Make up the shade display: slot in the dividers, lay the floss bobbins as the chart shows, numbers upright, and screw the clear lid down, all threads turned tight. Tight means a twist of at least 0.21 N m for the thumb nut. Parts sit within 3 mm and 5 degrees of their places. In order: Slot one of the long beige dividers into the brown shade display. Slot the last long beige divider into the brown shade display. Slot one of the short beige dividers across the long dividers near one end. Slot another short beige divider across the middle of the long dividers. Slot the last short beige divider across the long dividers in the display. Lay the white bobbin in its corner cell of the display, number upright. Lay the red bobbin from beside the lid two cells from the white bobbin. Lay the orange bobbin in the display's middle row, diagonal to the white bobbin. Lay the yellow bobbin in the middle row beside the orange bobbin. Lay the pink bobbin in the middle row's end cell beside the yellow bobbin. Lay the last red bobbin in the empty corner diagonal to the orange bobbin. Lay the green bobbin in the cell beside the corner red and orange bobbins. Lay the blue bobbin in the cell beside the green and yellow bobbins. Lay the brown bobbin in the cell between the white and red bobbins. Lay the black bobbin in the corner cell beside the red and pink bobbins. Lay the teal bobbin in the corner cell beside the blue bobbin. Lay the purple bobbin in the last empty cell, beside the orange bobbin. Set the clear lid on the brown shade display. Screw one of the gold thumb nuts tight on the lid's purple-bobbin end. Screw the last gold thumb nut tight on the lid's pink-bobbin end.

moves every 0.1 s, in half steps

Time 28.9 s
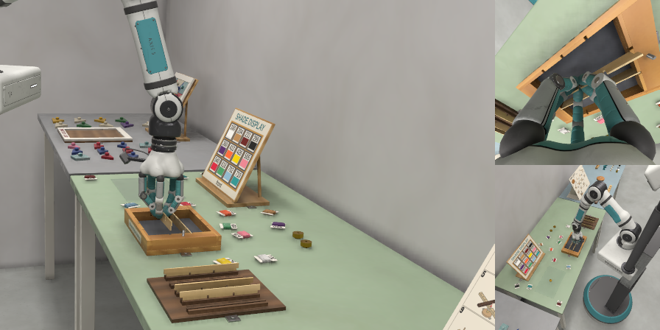C512 R453618643496600496593505535010t500493645i511498647m508513646r492513646l488498647e418460639

R500510500
R496506499
R496504499502498500500
R498506500504498501500
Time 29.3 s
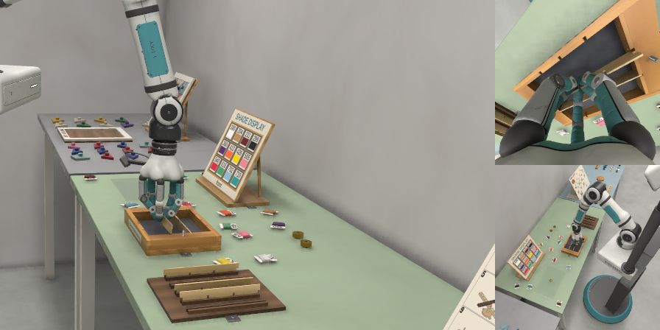C512 R453619643496600497593505536010t500493645i511498647m508513646r492513646l488498647e419462640

R499512498504500501500
R499512498l503503498
R496510499
R496504499
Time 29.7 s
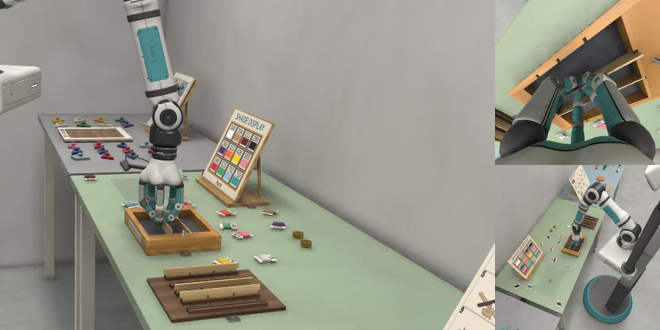C512 R453622643496600498593505536010t500493645i511498647m508513646r492513646l488498647e420464639

R493502496t500502498
R491502496
R491502496l502503498
R495500495
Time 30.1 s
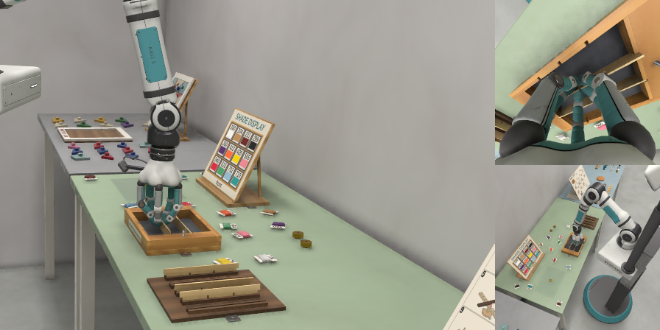C512 R452622643496600498593505536010t500493645i511499647m508514647r492514646l488498646e420464639

R499500496i499504498
R503500497
R504500499
R502502500
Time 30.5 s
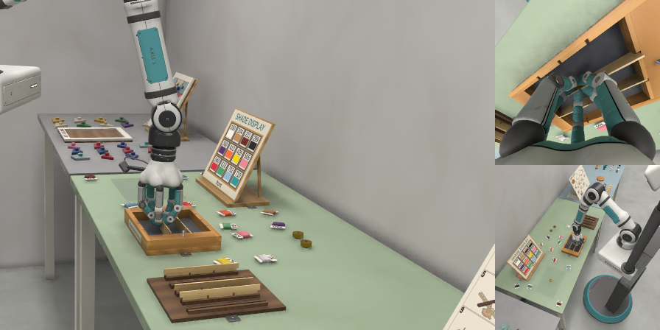C512 R453623643496600498593505536010t500493645i511498646m508513646r492514646l488498646e421464639

R498504500
R496506499
R498506500
R499502498
